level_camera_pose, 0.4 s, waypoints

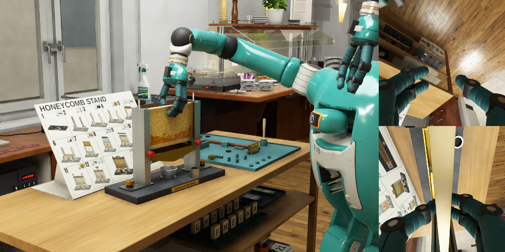R -62 247 1495, -17 95 -26, 74 -5 -67, 8, tips 0 -12 145, 12 13 146, -12 13 147. L 350 115 1058, -27 96 -2, -3 -3 -100, 38, tips 0 28 146, 12 -27 146, -12 -27 147. Base. Camera 480, 0 19 98, 100 0 0
R484562624483595474574495433008t500500500i500500500m500500500 L587529514473596498497497400038t500500500i500500500m500500500 B500500500

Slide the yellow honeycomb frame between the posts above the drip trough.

R485561624483595474574495433000t500520490i500485494m500484493
